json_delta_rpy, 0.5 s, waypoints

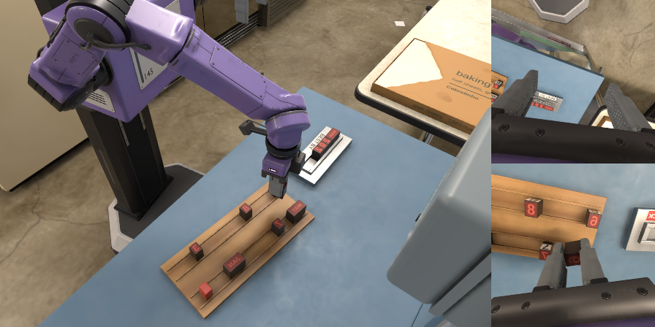R 528 -146 96, 0 0 -100, -4 100 0, 23. L 297 168 311, 0 0 -100, 0 100 0, 94. Camera 698 -629 773, -30 57 -76, 88 47 0

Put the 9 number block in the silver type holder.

{"right": {"position": {"x": 19.3, "y": 113.2, "z": 8.6}, "rotation": {"roll": 0.1, "pitch": 0.1, "yaw": 56.1}, "grip": 0.00}, "left": {"position": {"x": 0.8, "y": 0.6, "z": -0.3}}}
